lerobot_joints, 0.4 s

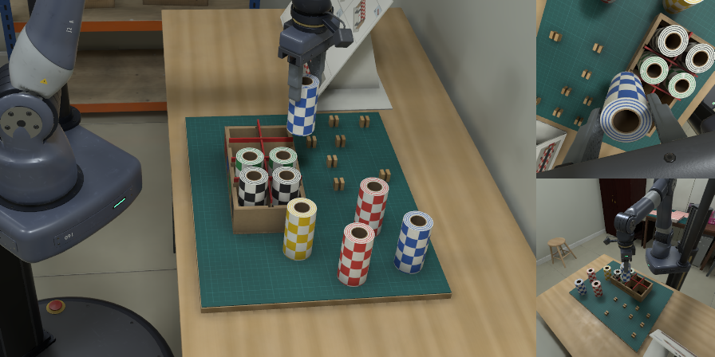R joints -46 29 72 0 78 47, 391 342 1099, 1 0 -100, -1 -100 -1, 50. Torso joints 528. Base. Camera 1031 -662 1861, -44 63 -63, 79 61 6
{"j1.pos": -46.0, "j2.pos": 28.7, "j3.pos": 72.5, "j4.pos": -0.2, "j5.pos": 78.2, "j6.pos": 46.9, "grip.pos": 45, "t1.pos": 528.0, "forward.pos": 0.0, "left.pos": 0.0, "turn_left.pos": 0.0}

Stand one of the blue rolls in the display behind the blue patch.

{"j1.pos": -48.5, "j2.pos": 25.2, "j3.pos": 82.8, "j4.pos": -0.1, "j5.pos": 71.7, "j6.pos": 49.4, "grip.pos": 42, "t1.pos": 528.0, "forward.pos": 0.0, "left.pos": 0.0, "turn_left.pos": 0.0}
